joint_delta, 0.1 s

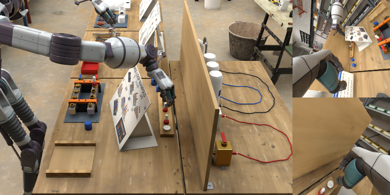R joints 106 34 -114 80 55 -79 118, 864 -286 197, 12 -1 -99, 50 -87 7, 24, tips 22 36 153, 30 80 154, 6 80 155. L joints 84 94 -76 132 76 -35 -19, 546 366 341, 45 13 -88, -54 83 -15, 36, tips 21 -30 153, 30 -86 154, 6 -86 154. Torso joints 543. Base. Camera 732 -1712 1185, 2 83 -56, 100 -2 1

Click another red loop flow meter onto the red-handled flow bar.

R481473507462521497478501t500500500i500500500m500500500 L500500500500501500499501t500500500i500499500m500499500 B500500500
